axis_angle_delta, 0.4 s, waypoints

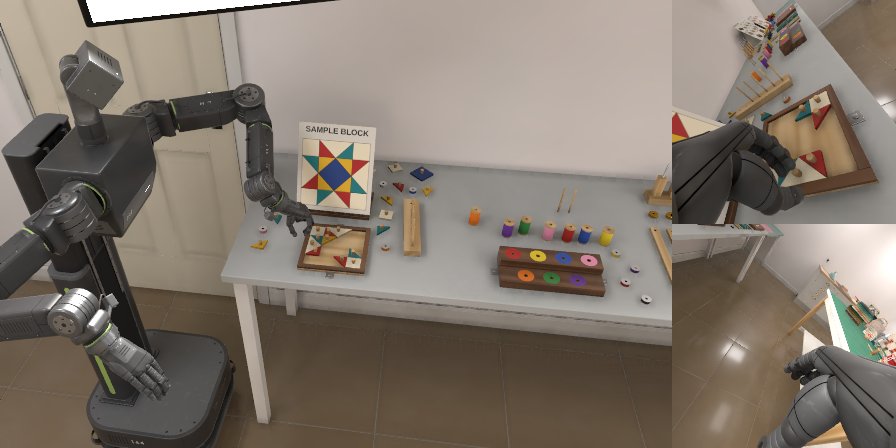R 356 -522 219, 0 0 -100, 98 -21 0, 81, tips 13 -10 103, 18 89 104, 3 90 105, -11 90 102, -24 88 86. L 534 112 81, 1 -1 -100, -92 -40 -1, 18, tips 13 -24 105, 20 -54 105, 6 -55 106, -8 -33 56, -18 -32 50. Base. Camera 845 -1132 1200, -12 75 -65, 99 15 -1

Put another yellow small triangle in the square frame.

right position: 0.0 -0.1 0.0; rotation: -0.94 -0.35 -0.04 0.1; thumb: 0.0 0.0 0.0
left position: -13.1 0.8 -2.1; rotation: 0.01 0.05 1.00 21.5; thumb: 0.0 0.0 0.0; ring: 0.0 0.0 0.0; little: 0.0 0.0 0.0
base: 0.0 0.0 0.0
